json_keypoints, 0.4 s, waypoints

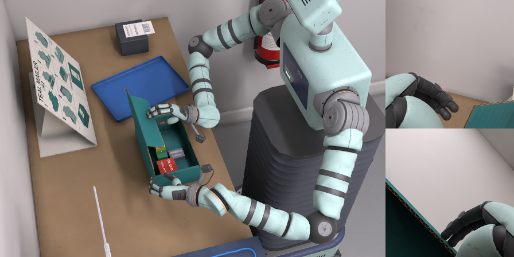R 553 -45 987, 98 1 -19, 19 0 98, 30, tips 13 19 104, 18 62 106, 5 61 105. L 585 170 976, 18 -91 -37, -98 -19 -3, 28, tips 13 -19 105, 18 -60 105, 3 -60 105. Base. Camera 792 1074 2307, -20 -61 -77, -96 29 2
{"right": {"points": [434.9, -46.9, 1008.7, 548.2, -45.5, 962.1, 557.4, -45.5, 1011.0], "thumb": [12.8, 19.1, 104.4], "index": [18.3, 61.9, 105.8], "middle": [5.2, 60.9, 105.5]}, "left": {"points": [563.1, 278.9, 1020.5, 561.4, 165.0, 975.5, 609.0, 174.0, 977.0], "thumb": [13.0, -18.8, 104.7], "index": [17.7, -59.9, 105.3], "middle": [3.4, -59.8, 105.1]}, "base": [0.0, 0.0, 0.000]}

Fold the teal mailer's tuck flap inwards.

{"right": {"points": [426.6, -46.3, 1050.0, 532.2, -45.3, 987.6, 548.4, -45.3, 1035.7], "thumb": [12.8, 16.1, 104.4], "index": [17.2, 63.4, 105.2], "middle": [4.1, 56.1, 103.5]}, "left": {"points": [563.8, 278.9, 1020.2, 561.8, 165.1, 975.2, 609.8, 174.1, 976.7], "thumb": [13.1, -18.6, 104.7], "index": [17.7, -59.8, 105.0], "middle": [3.4, -59.5, 105.2]}, "base": [0.1, 0.0, 0.000]}
